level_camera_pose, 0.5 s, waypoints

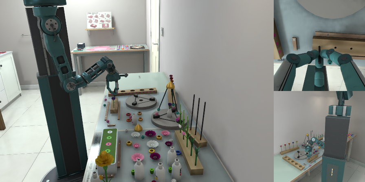R -174 539 1361, 0 100 0, -39 0 -92, 2, tips 0 -10 153, 9 5 153, -7 4 153. Base. Camera 620, -1 36 93, 100 3 0
R456635590500600500461500408002t500500500i500500500m500500500 B500500500

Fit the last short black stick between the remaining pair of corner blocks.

R457631590500600500461500408000t500503498i496498497m504498497
